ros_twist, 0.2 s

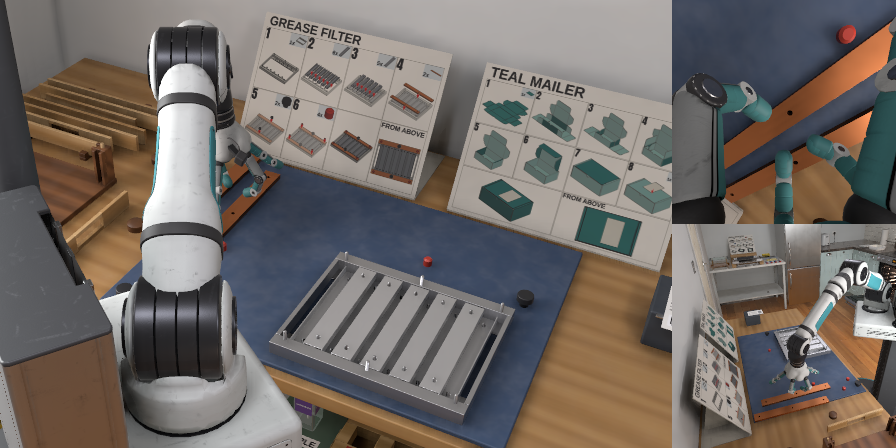R 380 572 868, 10 -14 -99, -52 84 -17, 46, tips 0 -31 133, 113 -37 129, 18 25 132, -18 25 133, -109 -35 133. Base. Camera -183 -720 1833, 42 69 -59, 87 -50 4

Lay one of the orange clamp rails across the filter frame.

twist: {linear: {x: 0.002, y: 0.002, z: 0.026}, angular: {x: 0.16, y: 0.01, z: -1.36}}
gripper: {position: 0.046}
thumb: {thumb_x: 0.000, thumb_y: 0.000, thumb_z: 0.000}
index: {index_x: 0.000, index_y: 0.000, index_z: 0.000}
middle: {middle_x: 0.000, middle_y: 0.000, middle_z: 0.000}
ring: {ring_x: 0.000, ring_y: 0.000, ring_z: 0.000}
little: {little_x: 0.000, little_y: 0.000, little_z: 0.000}
cmd_vel: {linear: {x: 0.000, y: 0.000}, angular: {z: 0.00}}
